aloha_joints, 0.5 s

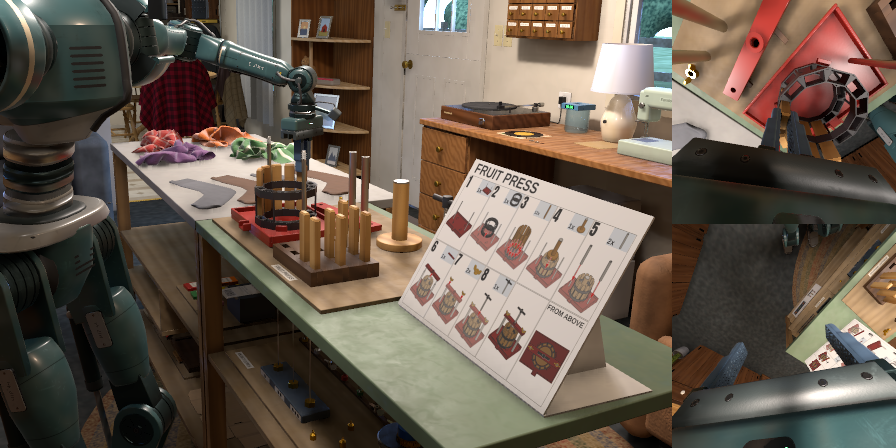R joints -23 135 51 99 -46 98 -138, 381 -250 520, 0 0 -100, 0 100 0, 110. L joints 99 101 -115 97 -94 74 -23, 297 570 156, 0 0 -100, -35 -94 0, 11. Torso joints 487. Base. Camera 797 -1127 519, -23 93 -28, 97 24 1
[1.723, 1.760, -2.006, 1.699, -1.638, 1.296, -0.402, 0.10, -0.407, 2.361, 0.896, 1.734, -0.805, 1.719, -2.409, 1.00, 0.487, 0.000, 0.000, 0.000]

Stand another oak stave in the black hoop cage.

[1.722, 1.761, -2.002, 1.701, -1.638, 1.299, -0.398, 0.22, -0.407, 2.361, 0.896, 1.734, -0.805, 1.719, -2.409, 1.00, 0.487, 0.000, 0.000, 0.000]
